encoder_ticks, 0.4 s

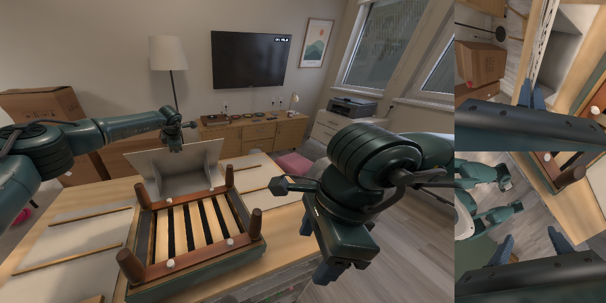R joints 106 51 -85 141 -69 92 9, 264 -155 282, -1 1 -100, 99 -13 -1, 70. L joints 99 23 -106 57 -102 67 -31, 702 233 241, 47 18 -87, -81 -30 -50, 3. Torso joints 412. Base. Camera 120 1 583, 86 1 -52, 1 -100 0
3255,2625,1082,3650,1259,3100,2147,70,3172,2315,844,2695,884,2814,1690,3,412,0,0,2048

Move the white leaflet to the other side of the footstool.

3255,2626,1082,3651,1259,3099,2148,70,3175,2316,844,2700,881,2814,1695,4,412,0,0,2048
